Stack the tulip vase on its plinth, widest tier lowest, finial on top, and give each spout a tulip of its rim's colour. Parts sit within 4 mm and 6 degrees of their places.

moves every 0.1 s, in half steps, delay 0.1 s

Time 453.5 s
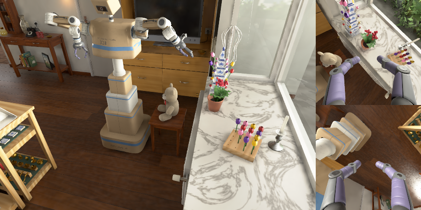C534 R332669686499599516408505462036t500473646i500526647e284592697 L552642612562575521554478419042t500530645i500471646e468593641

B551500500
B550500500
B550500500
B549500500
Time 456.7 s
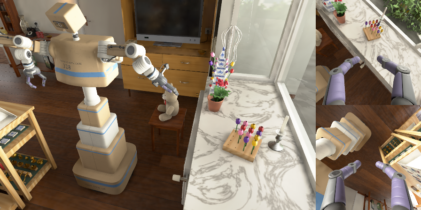C534 R296669563499599516407505463036t500473646i500526647e249592574 L516642487562575521554478418042t500530645i500471646e432593517

B509500500
B508500500
B506500500
hold
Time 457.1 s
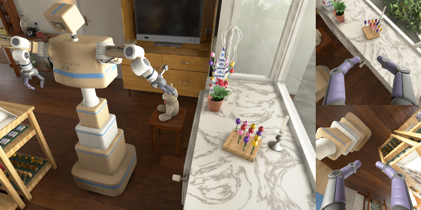C534 R295668559499599516407505462036t500473646i500526647e248592571 L515642484562575521554478418042t500530645i500471646e431593513

B501501500
B502507503
B505517510
B509529517
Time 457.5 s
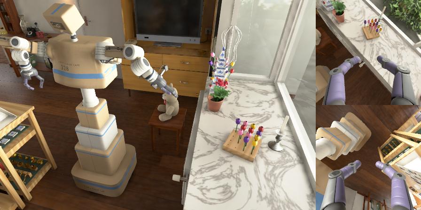C534 R295669558499599515408505462036t500473646i500526647e248592569 L515641483562575521554478419042t500530645i500471646e432593511

B513540523
B515549528
B517557533
B518561535
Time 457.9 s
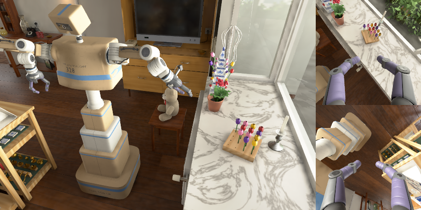C534 R312669544498599516410505456036t500473646i500526647e265592552 L537642484561575525559478422042t500530645i500471646e452593507

B519563536
B519561535
B518558533
B516554531
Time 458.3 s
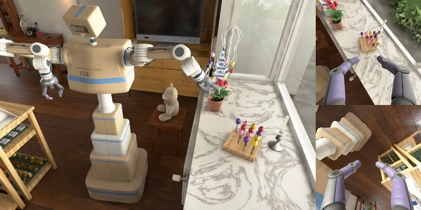C534 R342668525496599515415505447036t500473646i500526647e293592529 L572642488558576531567478429042t500530645i500471646e484593503

B514545526
B511534520
B507522513
B503511507
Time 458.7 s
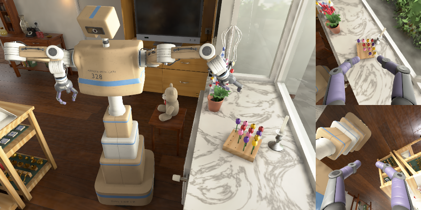C534 R366668513495599515419505441036t500473646i500526647e315592513 L598642494555576535572479434042t500530645i500471646e507593501

hold
hold
hold
hold
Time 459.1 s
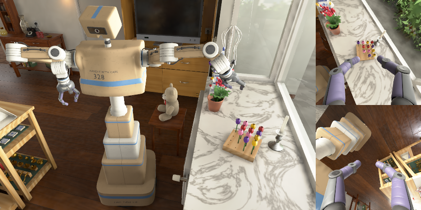C534 R368669512495599515420505440036t500473646i500526647e319592511 L600641495555575536573478435042t500530645i500471646e511593502

hold
hold
hold
hold
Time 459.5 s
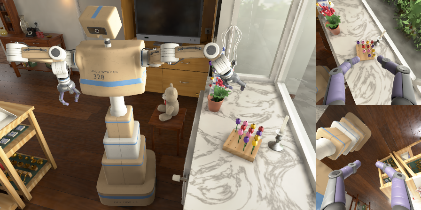C534 R369669511495599515420505440036t500473646i500526647e320592510 L601642495555575536573478435042t500530645i500471646e512593502

hold
hold
L506516516501504498500
L514538530504508498500
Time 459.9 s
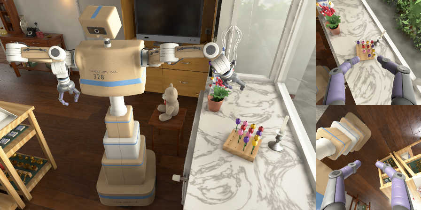C534 R368669511495599515420505440036t500473646i500526647e320592510 L600642495555575536573478435042t500530645i500471646e512593502

L519560544505514496500
L524572551505520496500
L528578556506524494500
L528578556509526494500
